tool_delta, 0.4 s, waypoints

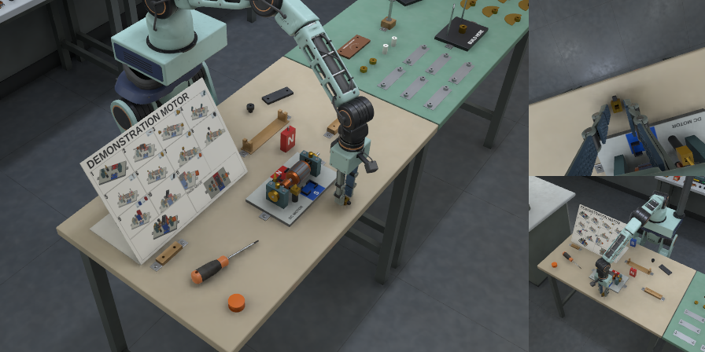R 217 1269 1207, 0 100 1, -65 0 -76, 30. Base. Camera 1301, 0 71 71, 100 0 0

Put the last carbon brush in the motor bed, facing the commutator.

R500500508500501499500 B500501500
